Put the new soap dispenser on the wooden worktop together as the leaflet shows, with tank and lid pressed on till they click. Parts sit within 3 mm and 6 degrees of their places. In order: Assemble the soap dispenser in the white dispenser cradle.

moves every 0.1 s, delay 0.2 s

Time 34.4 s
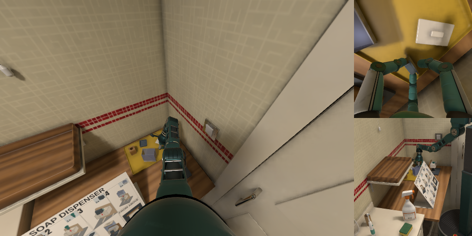C545 R479692369500599516569488571032t500474653i518510650m477513652e495620308

Rt500505498m505496498
Rt500502499m502499499
Rt500499500i501500500m499500500
Rt500499500i501501500
Rt500498500i502501500m499501500
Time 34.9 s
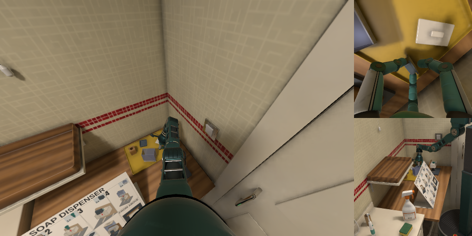C545 R479692369500599516569488571033t500474652i518510650m476514653e495620308

Rt500498500i503502500m498501500
Rt500494500i506504501m495503500
Rt500492500i509505502m494504500
Rt500494500i509505502
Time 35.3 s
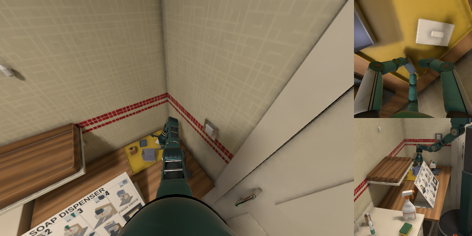C545 R479692369500599516569488571038t500471653i520512650m475515653e495620308

hold
Ri504502501
hold
hold
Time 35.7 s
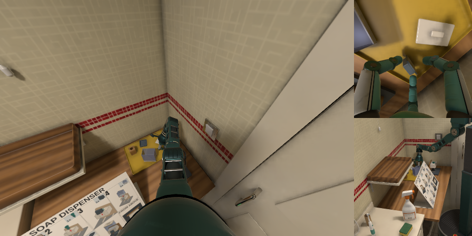C545 R479692369500599516569488571054t500464653i530517652m469518653e495620308

hold
R500495500
R500490499
R500486498500502501500
R500485498500504502500
R499487498500509504500
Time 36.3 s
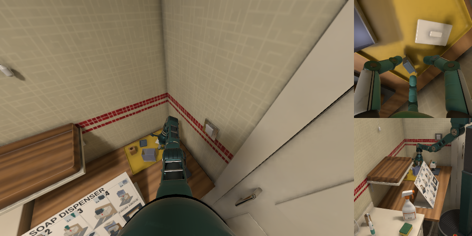C545 R479690369500599517569488571055t500464653i530518652m469518653e495621307

R497488498500515506500
R496489496500519508500
R494489495500521509500
R492490493500523510500
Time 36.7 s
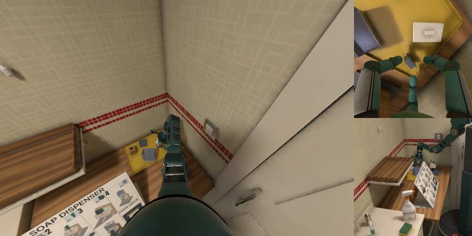C545 R479684368496598517579492561055t500464653i530518652m469518653e497625303

R490489492500525511500
R488489491500527512500
R487490490500528512500
R487491488501529512500
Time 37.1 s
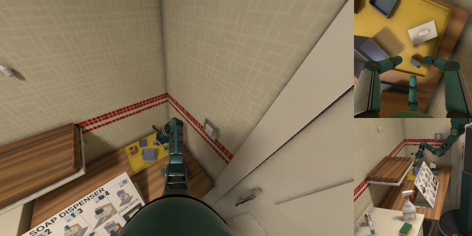C545 R475679366488597520595506530055t500464653i530518652m469518653e499633294

R490491488501529512500
R500493491500529512500
R510497496500528512500
R516502501500529512500
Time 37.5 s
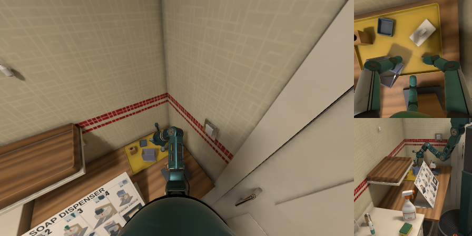C545 R469675361481594527596524486055t500464653i530518652m469518653e499642279

R517506504500529512500
R516508506501528512500
R514510506501527511500
R512511506501525510500
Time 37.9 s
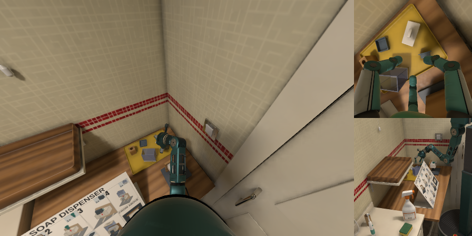C545 R475675361477591536575540447055t500464653i530518652m469518653e500647267

R508512505501523509500
R504512504500520508500
R502512504500517507500
R500512503500513505500
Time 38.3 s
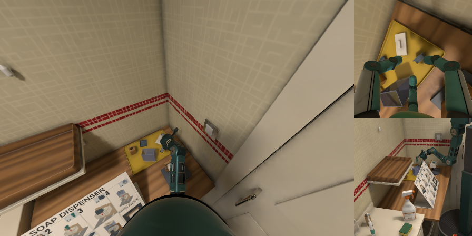C545 R480679364479587545542550425055t500464653i530518652m469518653e500649259

R499510503501509503500
R499506502
R499503500500501500500
hold
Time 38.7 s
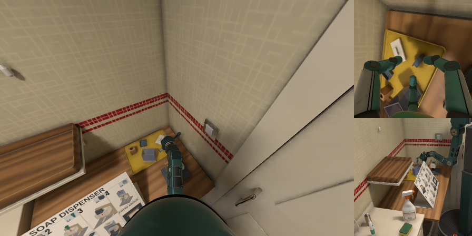C545 R481684366481585550522553418055t500464653i530518652m469518653e499649257

hold
R500506501
R500512503
R499514504
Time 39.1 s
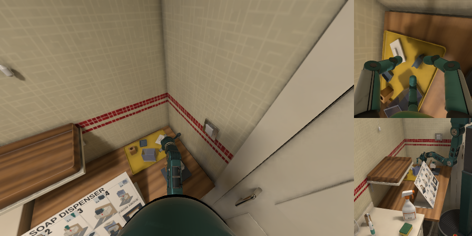C545 R480685366481585550521553418055t500464653i530518652m469518653e499649257

R499512503
R499508502
R500505502
R500503501
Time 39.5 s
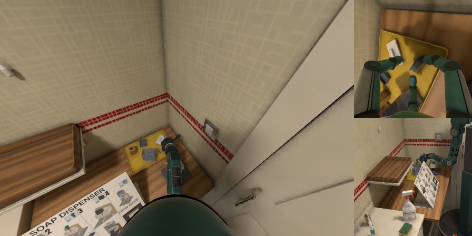C545 R480690367481585550521553418055t500464653i530518652m469518653e498649258

hold
hold
Rt500503500i498499500m503498500
Rt500509500i493496500m508496500
Rt500502500i499499500m502499500
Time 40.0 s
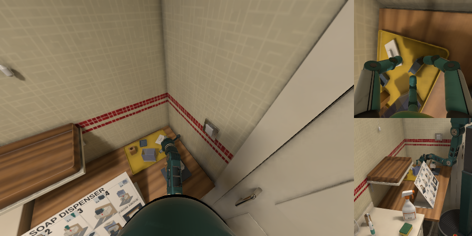C545 R480692368481585550521553418055t500464653i530518652m469518653e498649258

Rt500505499i494496499m507496498
Rt500504500i497498500m504498500
Rt500505500
Rt500504500i497498500m503499500
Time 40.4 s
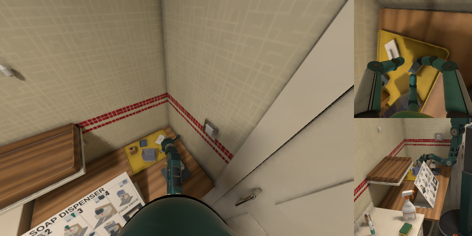C545 R480692368481585550521553418045t500469653i527515652m474515652e498649258

Rt500502499i497498499m503498499
Rt500503498i494496497m506496497
hold
Rt500504499i493496498m508496497
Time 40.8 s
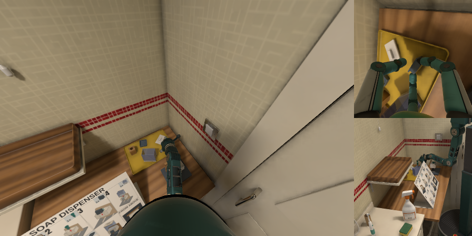C545 R480692368481585550521553418036t500475652i524514652m477513653e498649258

Ri493496498
hold
hold
R500495500
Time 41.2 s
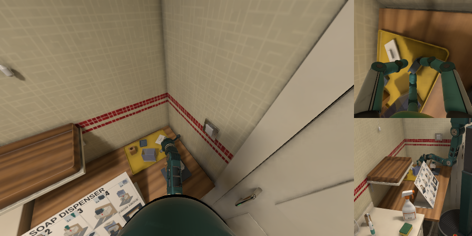C545 R480692368481585550521553418032t500479651i523513652m478513652e498649258

R500489500
R499485498
R497482494500499500500
R495476488500498500500
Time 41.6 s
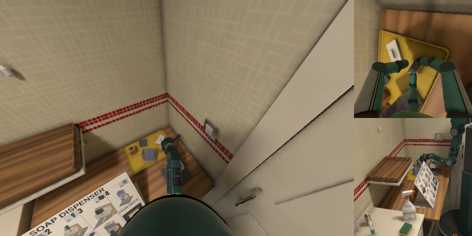C545 R480689368481585550521553418032t500480650i523513652m478513652e498649258

R494470481500496500500
R493464473500495500500
R493460468500495500500
R496461464500494500500
